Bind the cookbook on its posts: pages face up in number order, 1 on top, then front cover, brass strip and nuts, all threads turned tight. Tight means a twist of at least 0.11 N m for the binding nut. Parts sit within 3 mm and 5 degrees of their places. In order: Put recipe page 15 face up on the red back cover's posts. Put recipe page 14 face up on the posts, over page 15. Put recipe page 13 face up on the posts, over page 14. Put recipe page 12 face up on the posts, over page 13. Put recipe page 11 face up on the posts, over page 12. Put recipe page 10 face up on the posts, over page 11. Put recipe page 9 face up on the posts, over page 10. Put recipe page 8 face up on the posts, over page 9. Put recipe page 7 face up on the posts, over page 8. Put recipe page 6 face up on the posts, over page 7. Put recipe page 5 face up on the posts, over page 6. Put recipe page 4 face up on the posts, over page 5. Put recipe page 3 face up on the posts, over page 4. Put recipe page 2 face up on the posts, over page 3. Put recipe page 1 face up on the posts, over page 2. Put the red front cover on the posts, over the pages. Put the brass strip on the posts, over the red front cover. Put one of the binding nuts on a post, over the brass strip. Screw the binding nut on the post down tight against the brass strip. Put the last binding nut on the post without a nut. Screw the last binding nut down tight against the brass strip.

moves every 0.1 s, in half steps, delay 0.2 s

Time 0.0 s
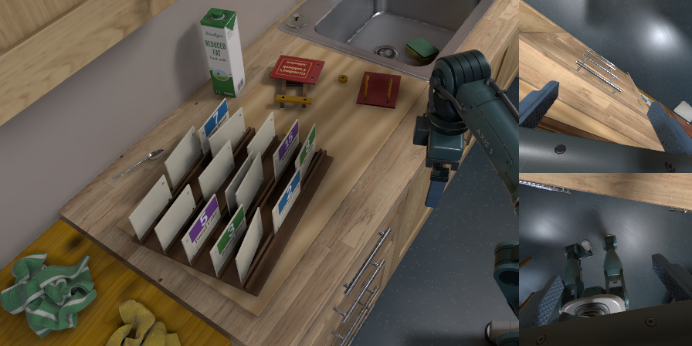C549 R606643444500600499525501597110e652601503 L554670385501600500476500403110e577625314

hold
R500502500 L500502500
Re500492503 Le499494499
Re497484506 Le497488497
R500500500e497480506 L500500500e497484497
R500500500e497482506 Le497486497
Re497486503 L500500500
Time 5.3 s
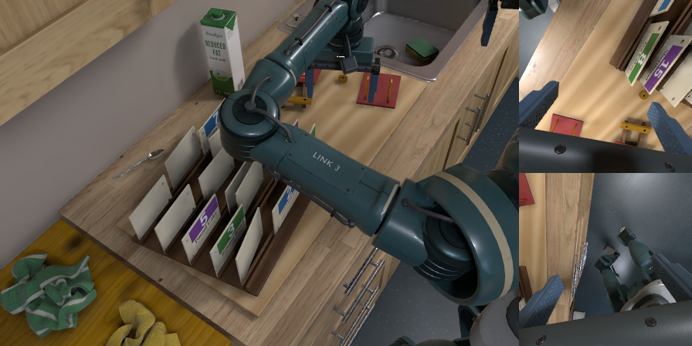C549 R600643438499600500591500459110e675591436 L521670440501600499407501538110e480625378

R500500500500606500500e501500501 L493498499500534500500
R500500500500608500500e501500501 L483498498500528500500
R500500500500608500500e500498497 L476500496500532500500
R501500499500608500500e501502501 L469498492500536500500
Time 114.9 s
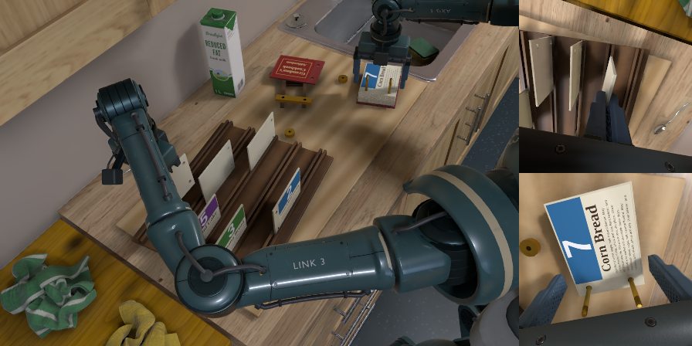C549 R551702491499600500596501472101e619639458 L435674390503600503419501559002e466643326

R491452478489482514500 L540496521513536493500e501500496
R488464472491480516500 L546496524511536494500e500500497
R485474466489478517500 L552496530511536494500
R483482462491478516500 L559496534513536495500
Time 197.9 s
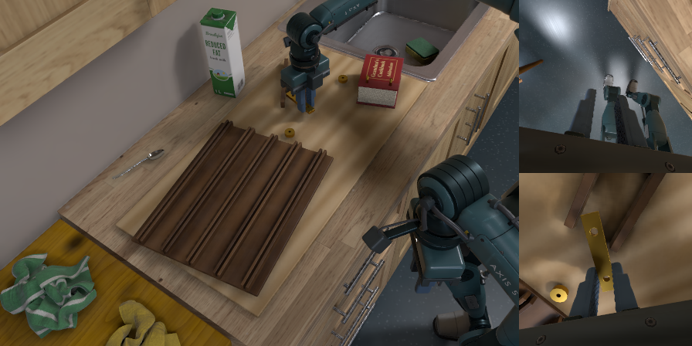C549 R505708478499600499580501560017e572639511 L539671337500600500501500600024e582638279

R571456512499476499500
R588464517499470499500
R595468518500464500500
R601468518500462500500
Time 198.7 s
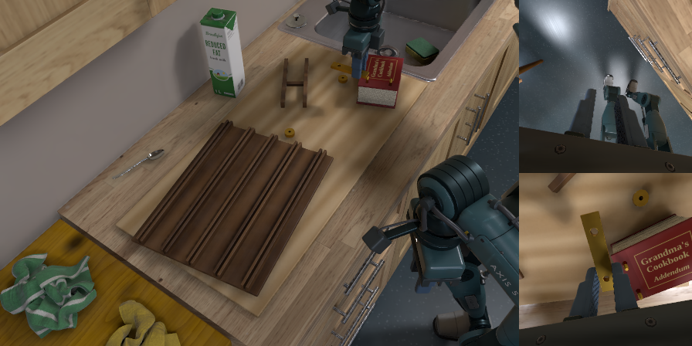C549 R540689483498600500548501588017e598635529 L539671337500600501501499600024e582638279

R560510512500480497500
R534516507499488499500
R517512502
R506504500500498500500
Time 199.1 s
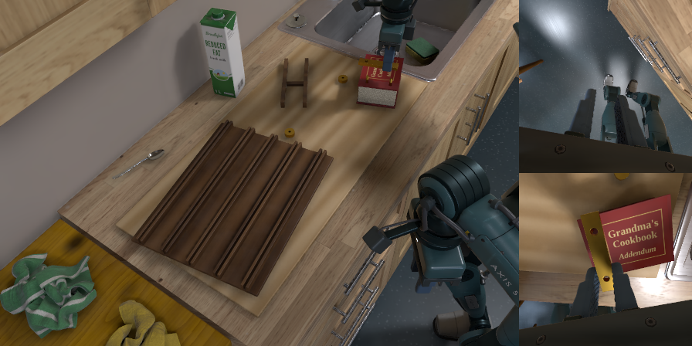C549 R556690486499600499530501595017e615639534 L539671337500600500501500600024e582638279

hold
hold
R497506494
R495512487
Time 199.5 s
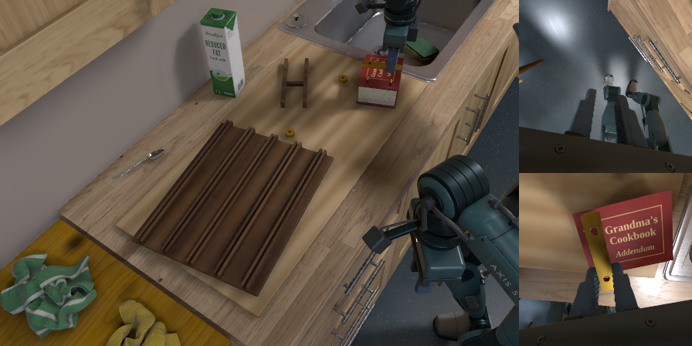C549 R556691486499600499529501596017e616639534 L539671337500600500501500600024e582638279

R494514483501500499500
R494514486
R497514492
R500514497
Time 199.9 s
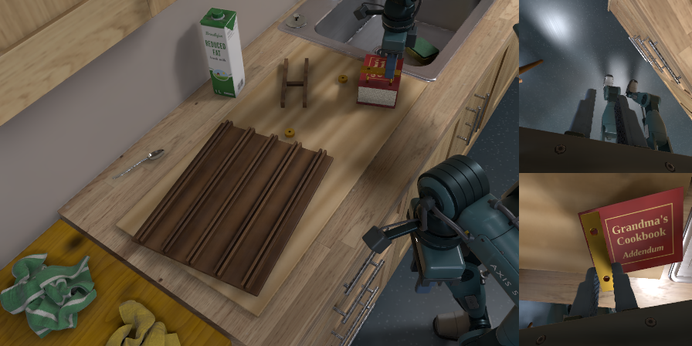C549 R555693484500600500529500596017e613639533 L539671337500600500501500600024e582638279

R500516500
R500516500
R500514500
R500510500
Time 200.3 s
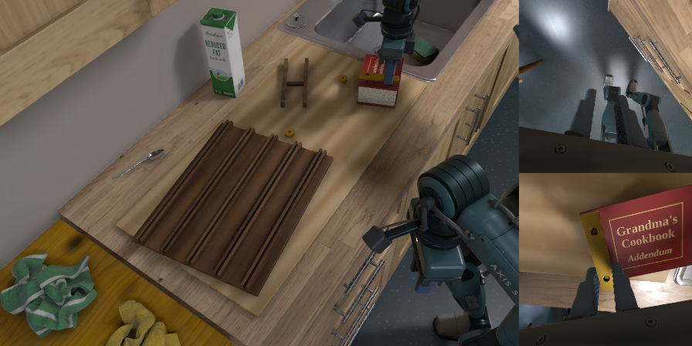C549 R555697483499600500529500596017e612639533 L539671337500600500501500600024e582638279

R500506500
hold
hold
hold
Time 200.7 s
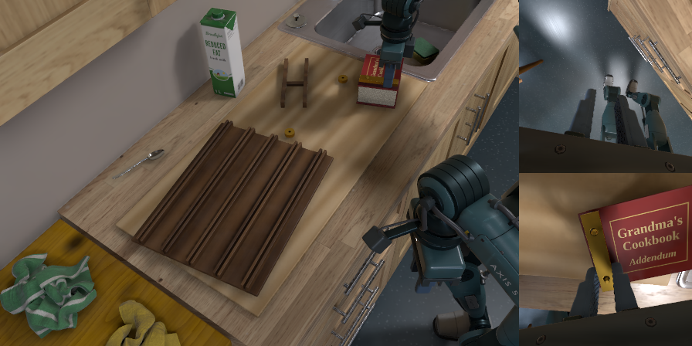C549 R555699483500600500529500596017e612639533 L539671337500600500501500600024e582638279

R500502500
R499504501
R499504501
R500504500500500500523
R500504500
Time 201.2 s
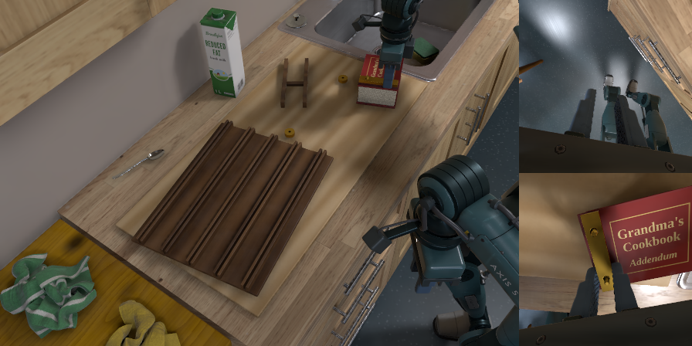C549 R555699483500600500529500596017e612640533 L539671337500600500501500600024e582638279

hold
hold
hold
hold
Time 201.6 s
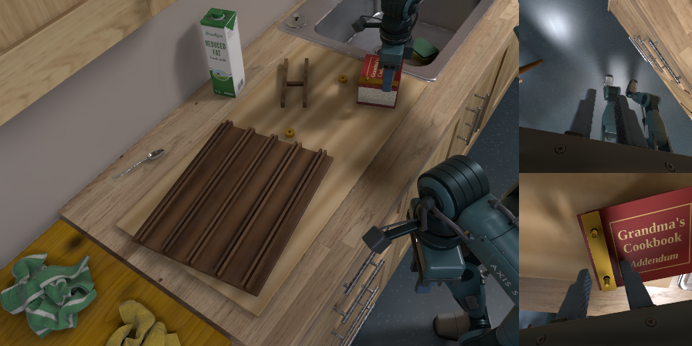C549 R555700483499600500529500596040e611640533 L539671337500600500501500600024e582638279

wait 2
R500494500
R500484500
R500470500
R500462500
R500468500e501488499
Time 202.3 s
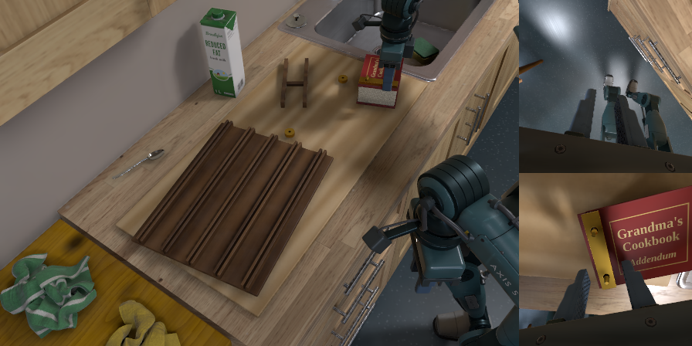C549 R555698483500600500529500596040e612639533 L539671337500600500501500600024e582638279

R500478500499506499500
R500490500499536499500
R500498500500570500500
R500500500500590500500
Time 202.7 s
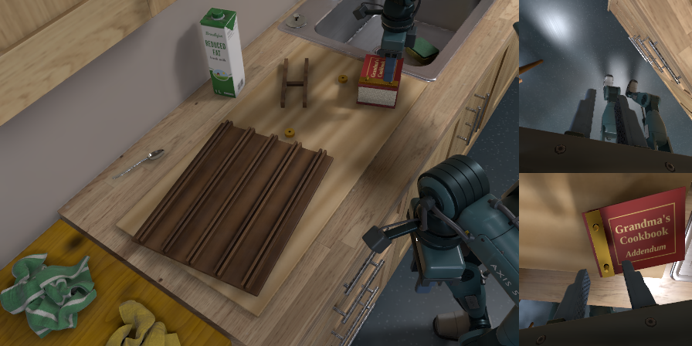C549 R555691483500600499534501594040e612638533 L539671337500600500501500600024e582637279

R500500500500602500500
R500500500500606500500
R500500500500608500500
R500500500500610500500
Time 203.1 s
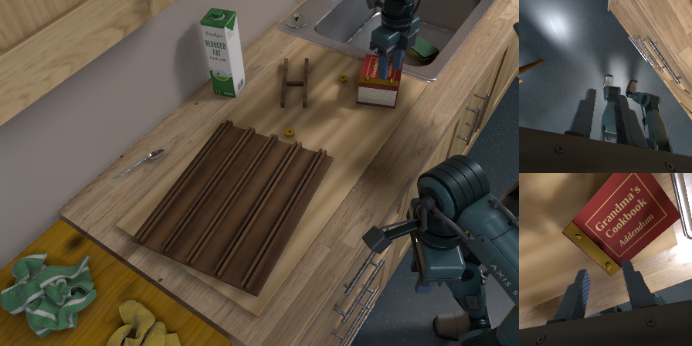C549 R555691483500600499581501558040e612638533 L539671337500600500501500600024e582638279

R500500500500610500500e500494500 Le501500501
R501502501500608500500
R500500500500606500500
R500500500500606500500
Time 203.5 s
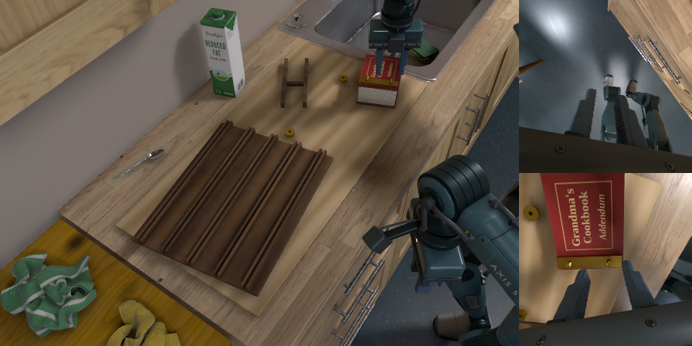C549 R555691483500600499598500479040e612638533 L539671337500600500501500600024e582637279

R500500500500608500500
R500500500500610500500
R500500500500608500500
R500500500500608500500
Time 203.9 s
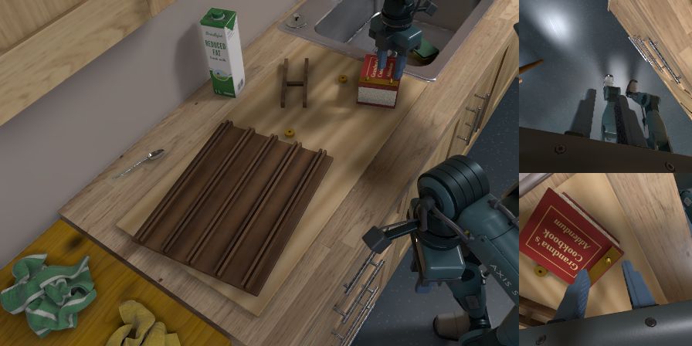C549 R555691483500600499552499415040e612638533 L539671337500600500501500600024e582638279

R500500500500608500500
R500500500500606500500
R500500500501608499500e499492499 Le501500501
R500500500500608500500
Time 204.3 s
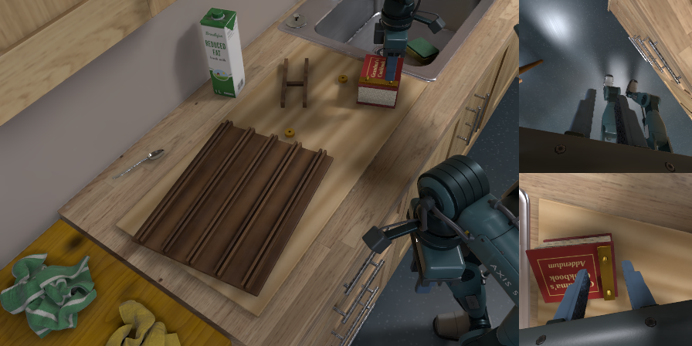C549 R555691483499600499473499404040e612638533 L539671337500600500501500600024e582637279

R500500500500606500500
R500500500500598500500
R497500500500586500500
R490500496500554500500
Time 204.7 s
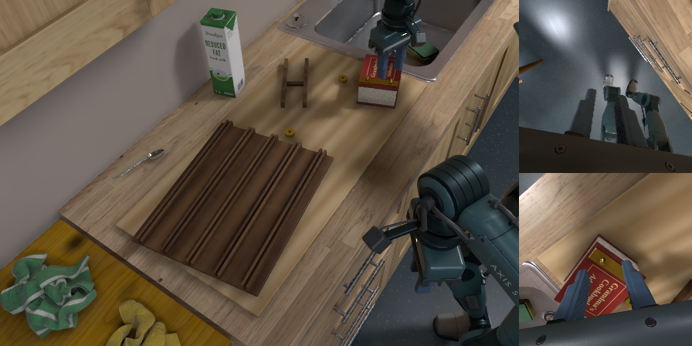C549 R555691483500600499408499462040e612638533 L539671337500600500501500600024e582637279

R479500491500524500500
R457500481500518500500e453482486
R437500476500524500500e437476479
R420498471500530500500
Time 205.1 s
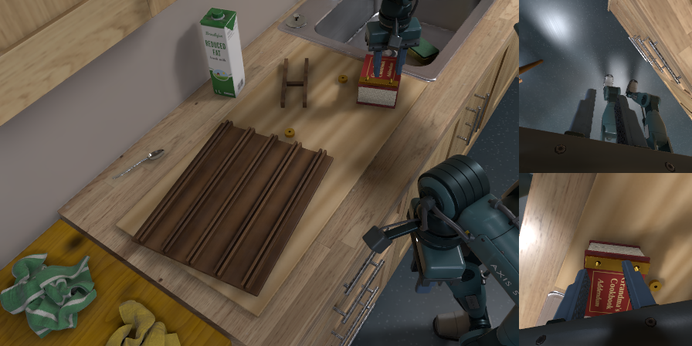C549 R553691482499600499400499495040e609637532 L539671337500600500501500600024e582637279

R411498466500534500500
R410498464500534500500
R408500466500534500500
R407500465500536500500
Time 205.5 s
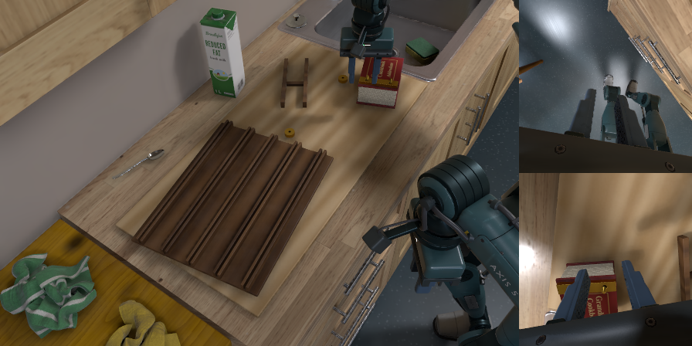C549 R536691476500600500402500518040e593633526 L539671337500600500500500600024e582638279

R407502465500536500500
R407508465501534501500
R408518466500534503500
R421534470500530503500e447508436
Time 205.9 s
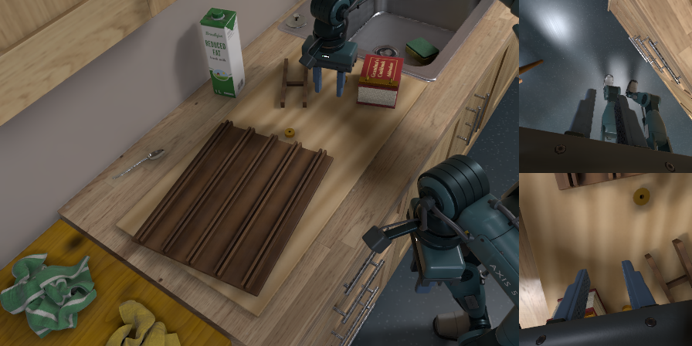C549 R516691468501600500410501543040e575631514 L539671337500600500501500600024e582638279

R434552476500526500500e454522441
R454560484500518500500e468530456
R474560492500510503500
R490546499
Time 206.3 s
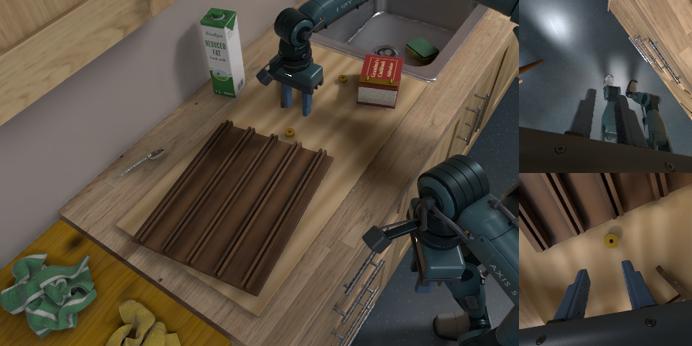C549 R498698462501600500423500563040e562634499 L539671337500600500501500600024e582638279

R499530501500500500500
R500516500
hold
hold
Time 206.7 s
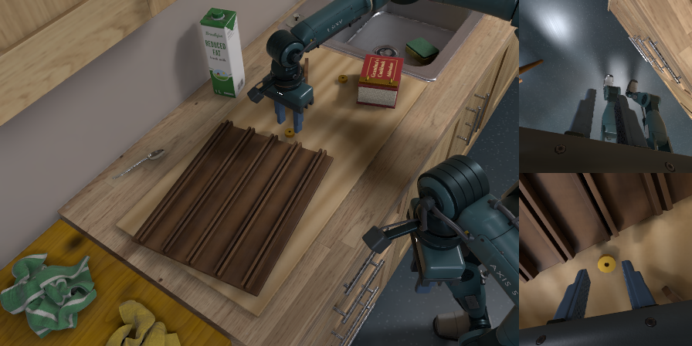C549 R495709461500600500425500567040e560639495 L539671337500600500501500600024e582638279

hold
R499506501
R499514501
R500522500
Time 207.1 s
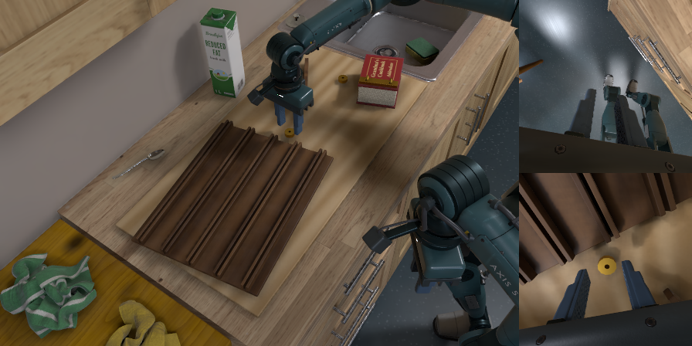C549 R494709461500600500425500567040e560639495 L539671337500600500501500600024e582638279

R500526500
R499522501
R499512501500500500477
R500506500
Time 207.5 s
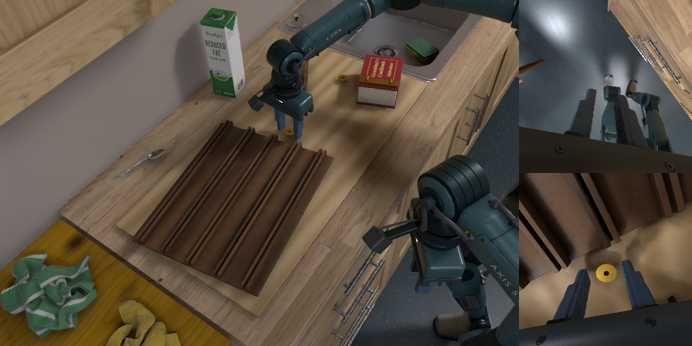C549 R494714461500600500425500566040e559642494 L539671337500600500501500600024e582638279

R501504499
hold
hold
hold
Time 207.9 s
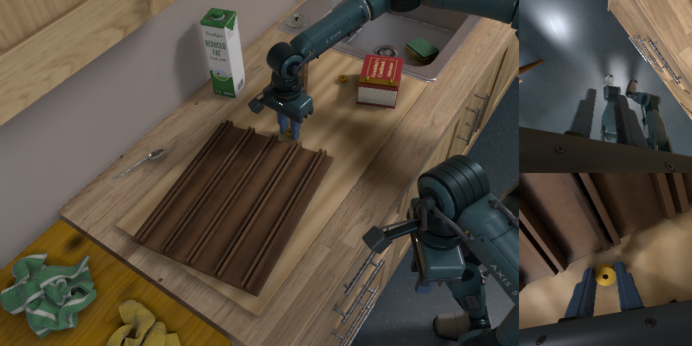C549 R494715461500600500425500566024e559642494 L539671337500600500501500600024e582638279

hold
R500502500500500500490
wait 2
R500488500
R500472500
R500446500
R500426500
R500418500
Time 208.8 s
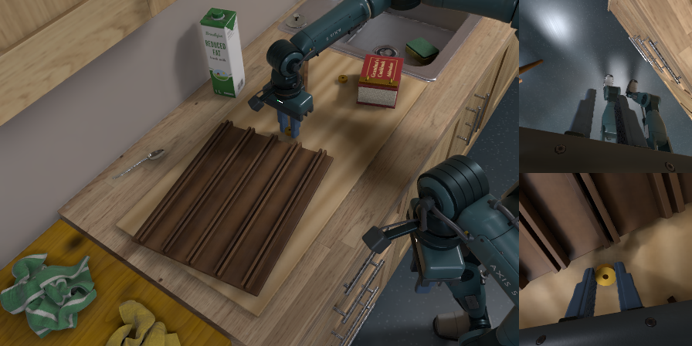C549 R494713461500600500425500566024e560641495 L539671337500600500501500600024e582638279

R501420501
R501440501
R500464500500494500500
R499482499500464500500
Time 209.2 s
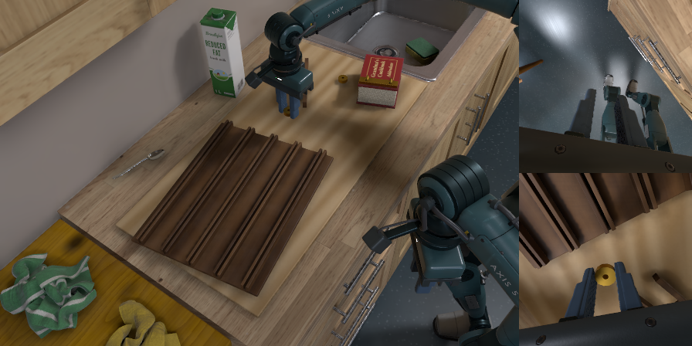C549 R494696461500600500425500566024e561633496 L539671337500600500501500600024e582638279

R500494500500430500500
R500500500500408500500
R499502501500398500500
R500500500500392500500
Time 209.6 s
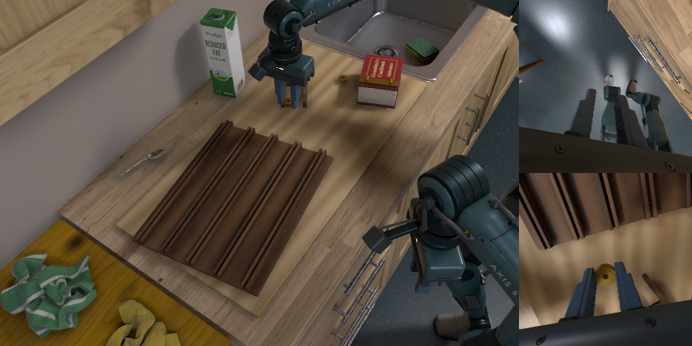C549 R494690461500600500410500544024e561631496 L539671337500600500501500600024e582638279

R500500500500394500500
R500500500500394500500
R500500500499394499500e501496499
R500500500499390499500
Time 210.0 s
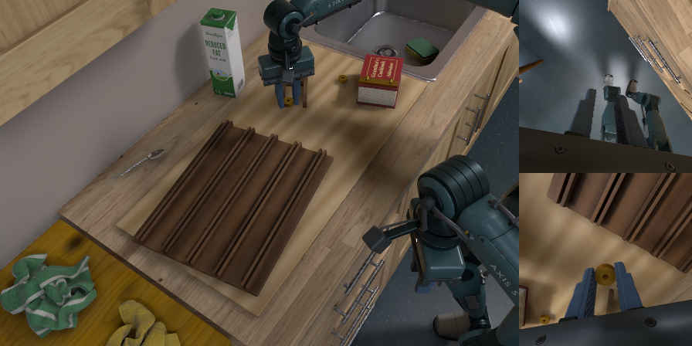C549 R494691461500600500406500466024e561633496 L539671337500600500501500600024e582638279

R500500500500390500500
R500500500500392500500
R500500500499394501500
R500500500499400501500
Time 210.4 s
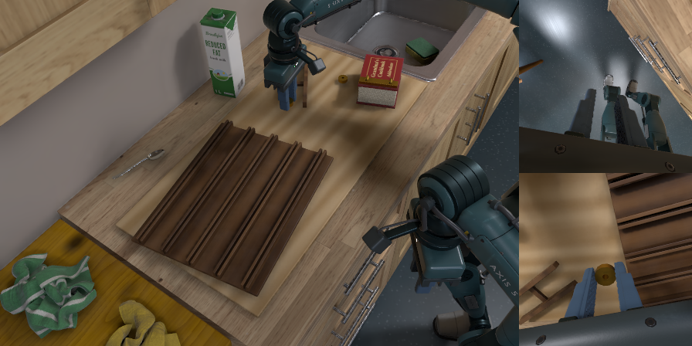C549 R494691461500600500470500405024e561633496 L539671337500600500500500600024e582638279

R501500501500414500500
R509500505500444500500
R522500512500466500500
R542500523500472500500
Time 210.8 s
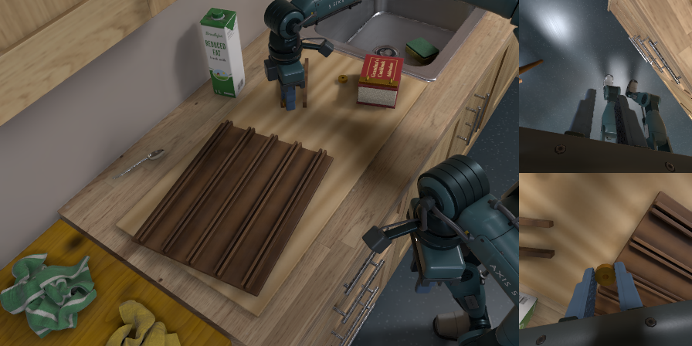C549 R495691461499600500537500407024e562634497 L539671337500600500501500600024e582638279

R559498534499468499500
R575500543499464499500
R585500550500464500500
R591500552500462500500e579496571
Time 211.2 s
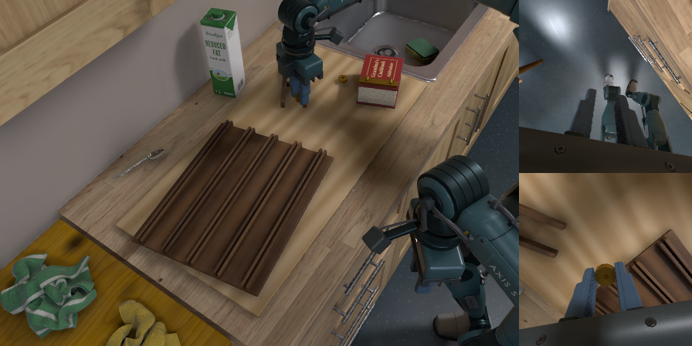C549 R505691467499600500558500419024e571634510 L539671337500600500501500600024e582638279

R591500552500462500500
R592500551500464497500
R589500551500464497500
R578500546500464500500
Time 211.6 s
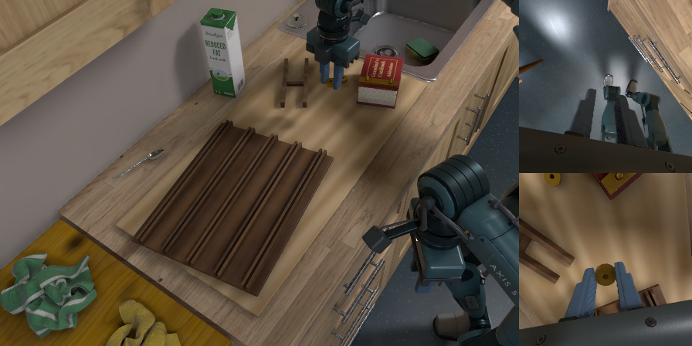C549 R525691478499600500579501439024e589635524 L539671337500600501501499600024e582638279

R569500540500464500500
R549500527501470499500
R529500516501480499500
R513500507501490499500
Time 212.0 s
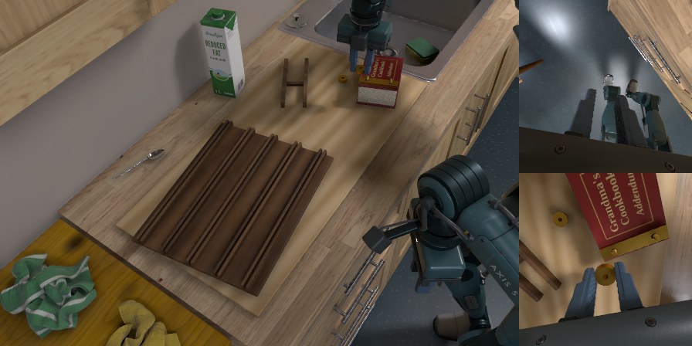C549 R540691487499600499591501460024e602637530 L539671337500600500501500600024e582638279

hold
hold
hold
R497508497
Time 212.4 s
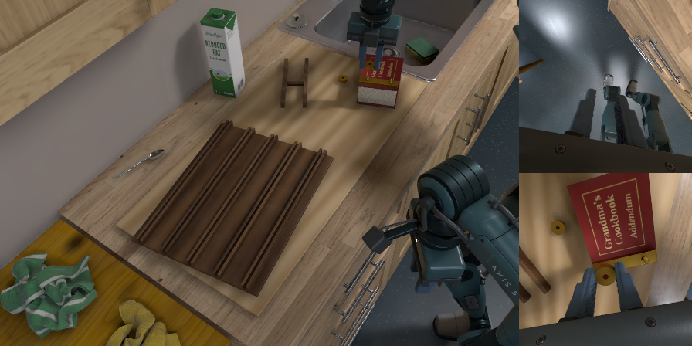C549 R544691489499600500595501469024e606638532 L539671337500600500501500600024e582638279

R497514494
R497514492
R497512492499500501500
R498512496
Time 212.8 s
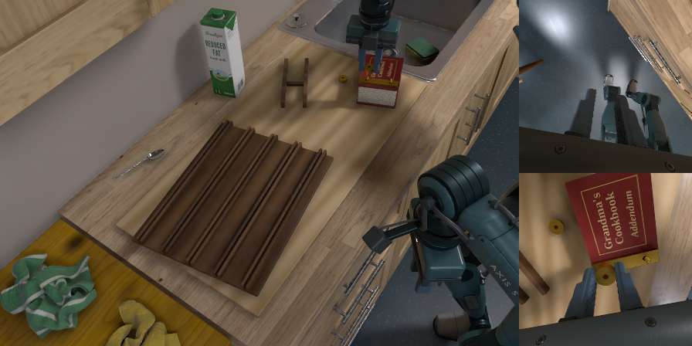C549 R544693488499600500595501469024e606638531 L539671337500600500501500600024e582638279

R500512500
R500512500
R500512500
R500508500
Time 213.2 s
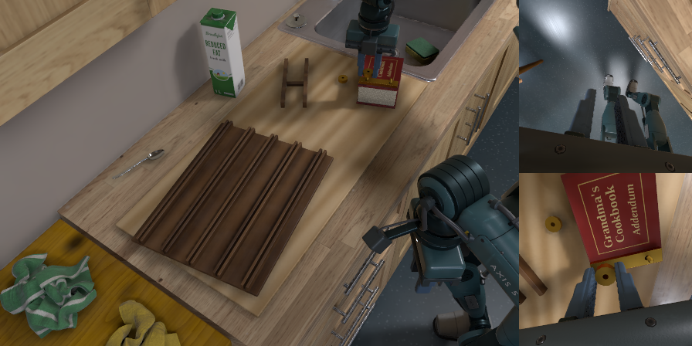C549 R543695487499600499595501469024e605639531 L539671337500600500501500600024e582638279

R500504500
hold
hold
R500506500500530500500
R500506500499564499500
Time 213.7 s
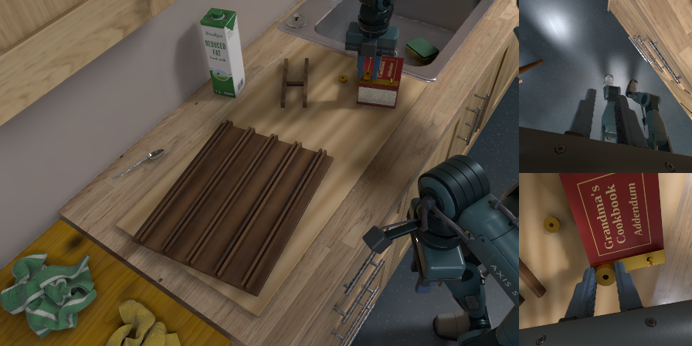C549 R543696487499600499595501469024e605639531 L539671337500600500501500600024e582638279

R500506500499588499500e499496499
R500506500500602500500
R500504500500610500500
R499504501499612499500
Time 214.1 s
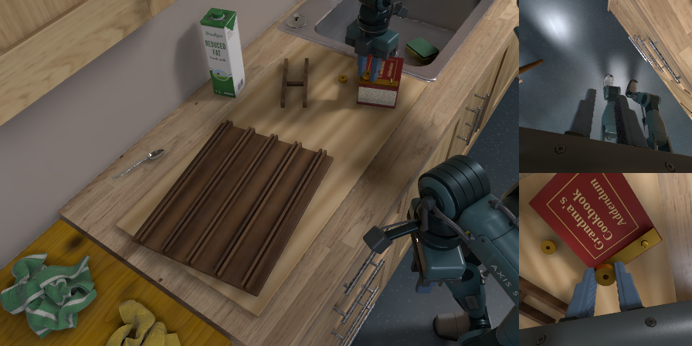C549 R543696487499600499568500427023e605639531 L539671337500600500501500600024e582638279

R499504501499612499500
R499504501500612500500
R499504501500612500500e501494499
R500504503500612500500
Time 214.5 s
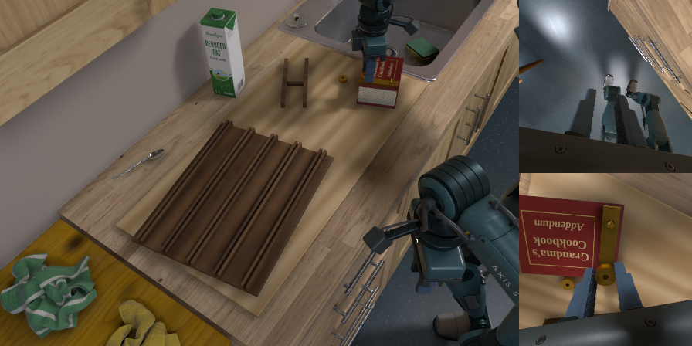C549 R543696487499600499492499400023e605639531 L539671337500600500501500600024e582638279

R500504503500612500500
R500504503500612500500
R500504503500612500500
R500504503499612499500
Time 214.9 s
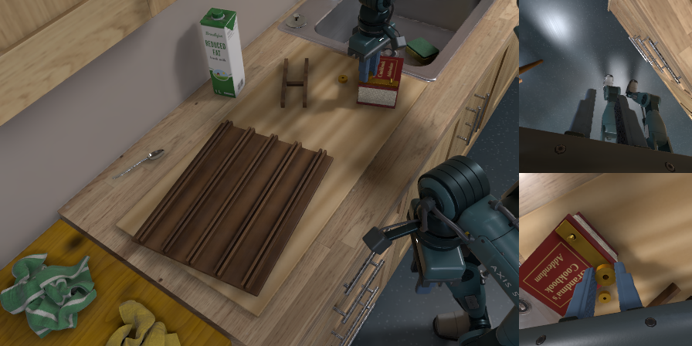C549 R543696487499600499421499439023e605638531 L539671337500600500501500600024e582638279

R500504503499610499500
R500504503500608500500e501494499
R502504504500596500500
R502504504500578500510
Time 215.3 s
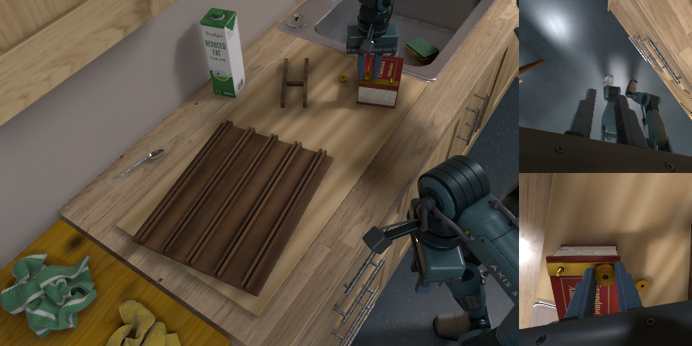C549 R543696487499600499404499527023e605638531 L539671337500600500501500600024e582638279

R502504504501544499507
R500502500500516500500
hold
hold
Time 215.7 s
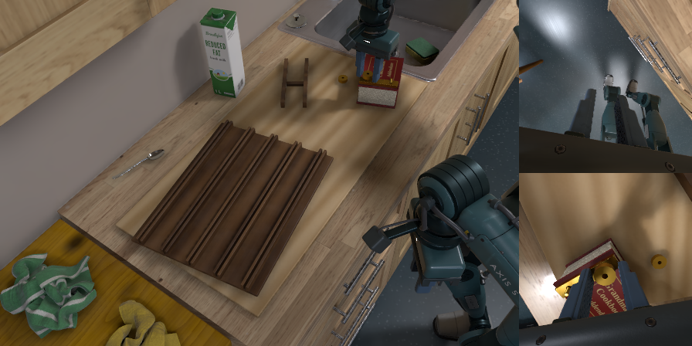C549 R543697487499600499420500560030e605638531 L539671337500600500501500600024e582638279

hold
R499500501500478500500
R499500501500454500500
R500500500500426500500
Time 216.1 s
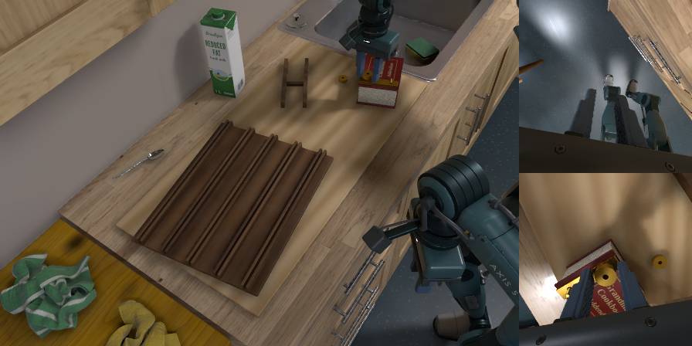C549 R543697487499600499419499558030e605638531 L539671337500600500501500600024e582638279

R501500501501402499500
R501500501501392499500
R500500500500390500500
R500500500500390500500e503496500
